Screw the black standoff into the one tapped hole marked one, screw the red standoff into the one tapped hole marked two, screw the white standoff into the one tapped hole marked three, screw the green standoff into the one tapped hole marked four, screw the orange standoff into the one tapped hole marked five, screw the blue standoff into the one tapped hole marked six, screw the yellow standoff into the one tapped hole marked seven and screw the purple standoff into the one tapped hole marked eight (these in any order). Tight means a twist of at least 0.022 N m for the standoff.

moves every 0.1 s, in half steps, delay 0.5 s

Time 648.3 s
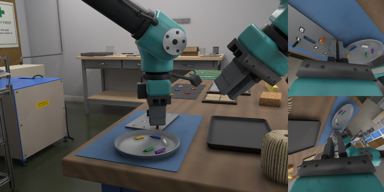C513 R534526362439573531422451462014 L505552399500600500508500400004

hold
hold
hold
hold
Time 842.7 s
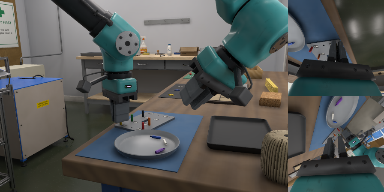C513 R520535377438573530422450462014 L481553408500600500445500584005

L500500500501394502500
L500500500501396502500
L500500500500396500500
L500500500502396499500
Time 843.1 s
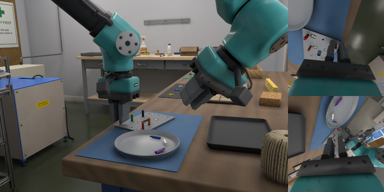C513 R520535377438573530422450462014 L481553408500600500405500531012

L500500500502396499500
L500500500500396500500
L500500500500394500500
L500500500500396500500
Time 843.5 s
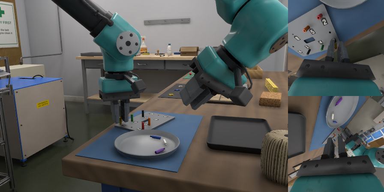C513 R520535377438573530422450462014 L481553408500600500407500463012

L500500500500396500500
L500500500500396500500
L500500500500394500500
L500500500500394500500
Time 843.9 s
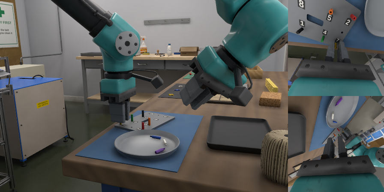C513 R520535377438573530422450462014 L481553408500600500471500404012

L500500500500396500500
L500500500500396500500
L500500500500394500500
L500500500500396500500
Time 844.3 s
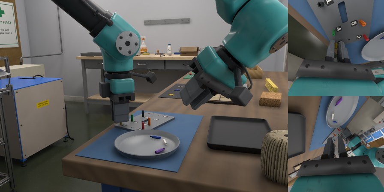C513 R520535377438573530422450462014 L481553408500600500548500412012

L500500500500396500500
L500500500501396502500
L500500500501396502500
L500500500502396499500
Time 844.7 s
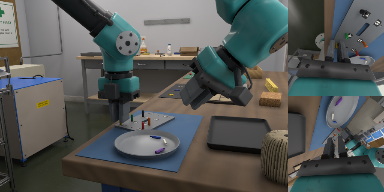C513 R520535377438573530422450462014 L481553408500600500596500473012

L500500500502418499500
L500500500500444500500
L500500500500470500500
hold
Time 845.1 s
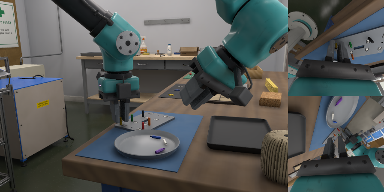C513 R520535377438573530422450462014 L481553408500600500587500550012

L500500500500498500500
L500500500500500500496
hold
L500500500500500500497
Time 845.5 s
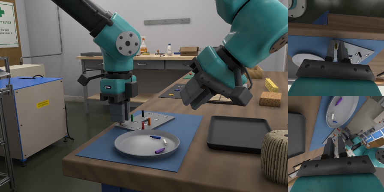C513 R520535377438573530422450462014 L481553408500600500542500591012

hold
L500500500500500500497
hold
hold
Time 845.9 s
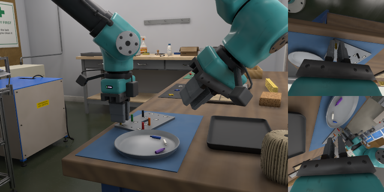C513 R520535377438573530422450462014 L481553408500600500537500593012

L500500500500500500504
hold
hold
hold
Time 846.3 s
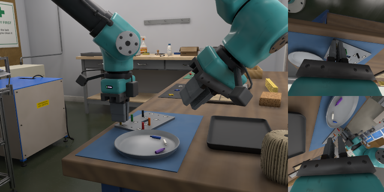C513 R520535377438573530422450462014 L481553408500600500537500593004

hold
L500502500500518500500
L500502500500538500500
L500502500500558500500
L500502500500574500500
L500502500500582500500
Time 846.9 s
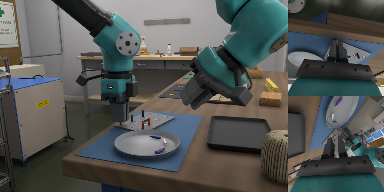C513 R520535377438573530422450462014 L481553408500600500537500593004

L499502498498580501500
L499502498498558501500
L500502500500538500500
L500502500500528500500
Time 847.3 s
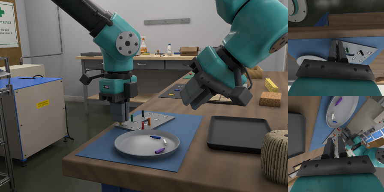C513 R520535377438573530422450462014 L481553408500600500554500584004

L500502500500526500500
L500502500500526500500
L500502500498532501500
L499502498498550501500
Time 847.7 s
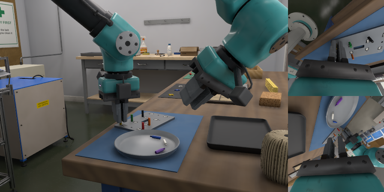C513 R520535377438573530422450462014 L481553408500600500592500540004

L499502498500570500500
L500502500500580500500
L500502500500580500500
L500502500500564500500
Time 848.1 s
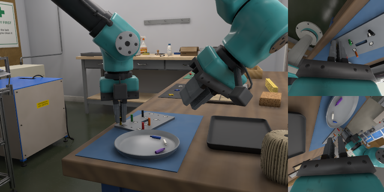C513 R520535377438573530422450462014 L481553408500600501599500516004

L498502501500550500500
L498502501500542500500
L498502501501540502500
L498502501499540503500
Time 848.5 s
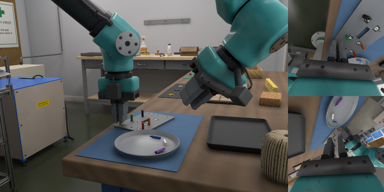C513 R520535377438573530422450462014 L481553408500600500595500468004

L500502500498542501500
L500502500500542500500
L498502501500540500500
L498502501500540500500
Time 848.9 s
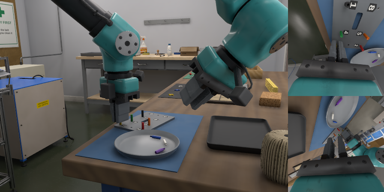C513 R520535377438573530422450462014 L481553408501600500573500432004

L498502501500540500500
L500502500501540502500
L500502500501540502500
L500502500500540500500
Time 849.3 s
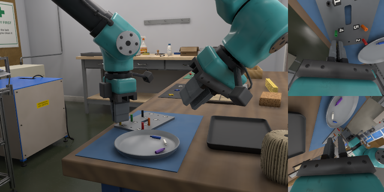C513 R520535377438573530422450462014 L481553408500600500552500414004

L498502501500542500500
L498502501500542500500
L498502501500540500500
L500502500500540500500
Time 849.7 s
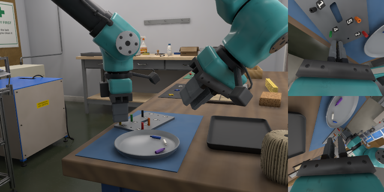C513 R520535377438573530422450462014 L481553408500600500519500402004

L500502500500540500500
L500502500500540500500
L500502500500538500500
L500500500500494500500
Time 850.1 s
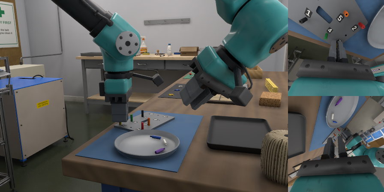C513 R520535377438573530422450462014 L481553408500600500492500400004

hold
hold
hold
hold
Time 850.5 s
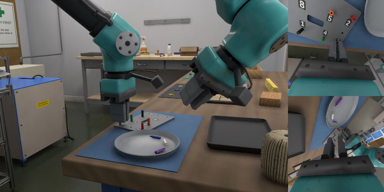C513 R520535377438573530422450462014 L481553408500600500462500408004

L500502500500510500500
L500502500500518500500
L500502500500520500500
L500502500500520500500
L500502500500512500500
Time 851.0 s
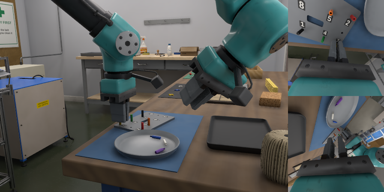C513 R520535377438573530422450462014 L481553408500600500461500408004

L500502500500504500500
hold
hold
L500502500500506500500
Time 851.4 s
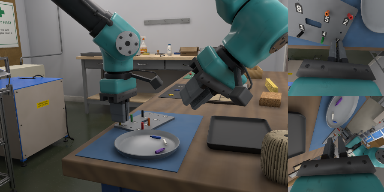C513 R520535377438573530422450462014 L481553408500600500451500413004

L500502500500512500500
L500502500500514500500
L500502500500514500500
hold
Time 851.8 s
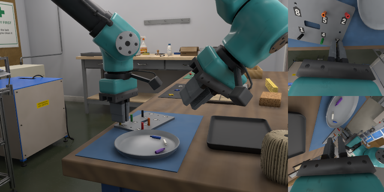C513 R520535377438573530422450462014 L481553408500600500447500415005

hold
L500502500500502500510
L500502500500502500508
hold
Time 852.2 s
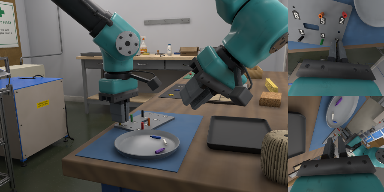C513 R520535377438573530422450462014 L481553408500600500440500420005

hold
L500498500
L500488500
R498500501501498497500 L500478500
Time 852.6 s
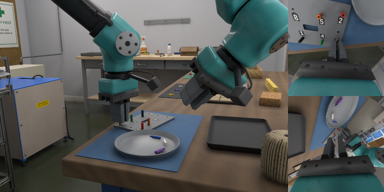C513 R520535377438573530422450462014 L481553408500600500438500422010

R491502504505490490500 L500470500500498500500
R479506508509480479500 L503466501499494498500
R464514512514464465500 L504472500499484492500
R451526517518448452500 L506482498498472488509
R443538520517440449500 L508486499494456483500
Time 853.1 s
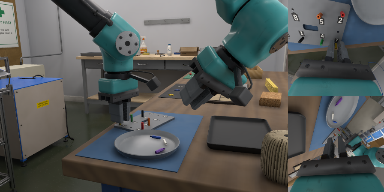C513 R520535377438573530422450462014 L481552408500600500438500422013

R447546518514440452500 L514486497491442478500
R458546514509452462500 L514484497486432473500
R469544510505464474500 L516480496480424471500
R485534506503482486500 L516480496476422471500
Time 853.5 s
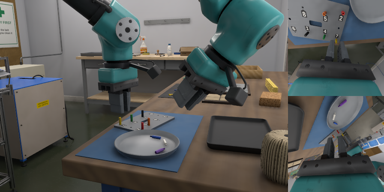C513 R516536378446580526423465446014 L481546408503600500443502418013

R494522502 L518480495471424470500
R500512500 L518478495465426471500
L518480495461430472500
L516478496460434473500
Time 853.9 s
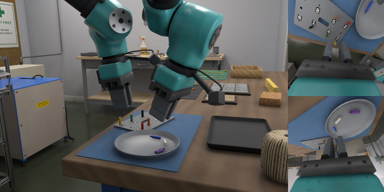C513 R505545382466593517447496416014 L484542407519598498481501402022

L514480497458438475500
L512482498459448477500
L510486498465460481500
L506488500474472489500
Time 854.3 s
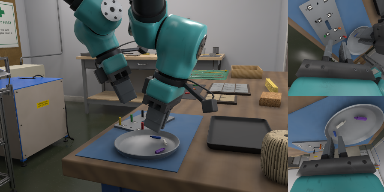C513 R503550383471594515454500411014 L487538407540592496530482406022

L504492499484484491500
L502498499492494497500
L502500499497498499500
L502500499
